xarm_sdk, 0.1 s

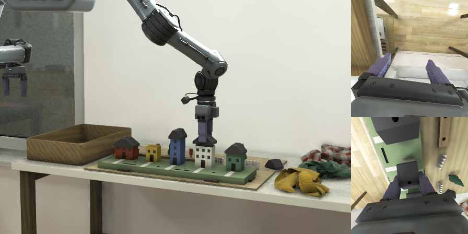R 168 -539 141, 0 0 -100, 100 1 0, 48. L 300 420 239, 0 0 -100, 11 99 0, 94. Base. Camera -1746 -1240 517, 91 39 -15, 40 -92 1
right.set_servo_cartesian([168.2, -538.8, 141.2, 179.8, 0.0, 90.3])
right.set_gripper_position(434)
left.set_servo_cartesian([299.8, 419.8, 239.3, -179.8, -0.3, 173.4])
left.set_gripper_position(850)
base.move(0.0, 0.0, 0.0)

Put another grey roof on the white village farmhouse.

right.set_servo_cartesian([167.4, -537.6, 138.6, 177.8, 1.6, 89.5])
right.set_gripper_position(351)
left.set_servo_cartesian([299.6, 419.8, 239.4, -179.8, -0.3, 173.4])
base.move(0.0, -0.1, 0.0)
